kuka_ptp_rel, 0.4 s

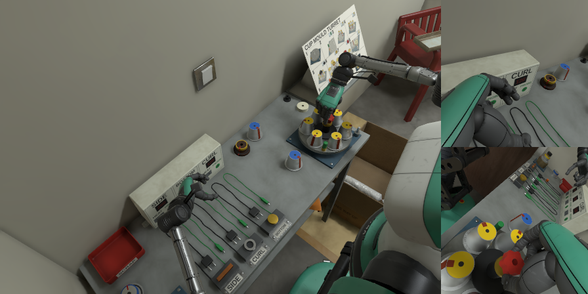R joints 79 82 -87 78 128 -84 -99, 398 -453 126, -1 0 -100, 1 100 0, 20, tips 14 22 124, 15 69 125, 7 44 68, -10 40 60, -21 40 55. L joints 49 38 -42 86 88 -57 17, 555 71 163, -25 -66 -71, -94 35 0, 54, tips 15 -12 125, 24 -81 126, 7 -81 125, -10 -40 66, -22 -39 59. Torso joints 323. Base. Camera 145 384 1000, 45 -43 -78, -77 -63 -10

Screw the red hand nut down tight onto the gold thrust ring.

R: PTP_REL {A1 -3.63, A2 15.21, A3 0.38, A4 20.85, A5 -8.40, A6 31.04, A7 42.73}
R: GRIP(4.7)
R: SET_middle({middle_x 0.0, middle_y 0.0, middle_z -3.3})
R: SET_ring({ring_x 0.1, ring_y 1.0, ring_z -2.5})
R: SET_little({little_x -0.4, little_y 1.2, little_z -2.1})
L: PTP_REL {A1 0.08, A2 0.09, A3 0.03, A4 0.19, A5 -0.02, A6 -0.06, A7 0.18}
SET_torso({t1 -1.0})
